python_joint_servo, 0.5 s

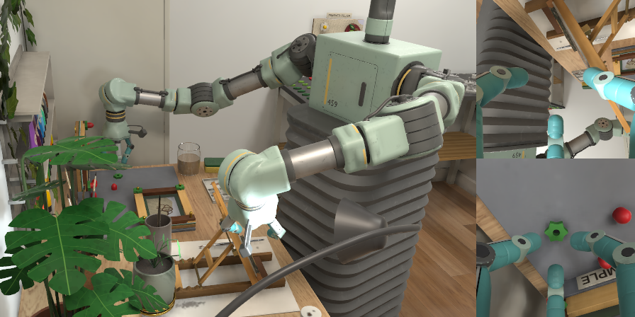R joints 41 43 -6 55 80 -124 11, 503 -574 63, 1 0 -100, 97 22 1, 34, tips 0 -25 146, 22 12 147, -22 13 147. L joints 99 29 -119 64 -65 106 -26, 506 155 235, -49 -45 -75, 87 -35 -36, 61, tips 0 39 147, 33 -19 146, -33 -19 146. Torso joints 403. Base. Camera 1058 807 763, -55 -72 -42, -81 58 6
right.servo_j([0.723, 0.755, -0.111, 0.961, 1.393, -2.161, 0.191])
right.gripper.move(0.034)
right.move_thumb(0.000, -0.025, 0.146)
right.move_index(0.022, 0.012, 0.147)
right.move_middle(-0.022, 0.013, 0.147)
left.servo_j([1.720, 0.507, -2.075, 1.113, -1.143, 1.843, -0.452])
left.gripper.move(0.061)
left.move_thumb(0.000, 0.039, 0.147)
left.move_index(0.033, -0.019, 0.146)
left.move_middle(-0.033, -0.019, 0.146)
torso.move(0.403)
base.move(0.000, 0.000, 0.000)

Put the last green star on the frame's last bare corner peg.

right.servo_j([0.710, 0.728, -0.133, 0.870, 1.299, -2.005, 0.078])
right.move_thumb(0.000, -0.025, 0.147)
left.move_middle(-0.034, -0.020, 0.146)
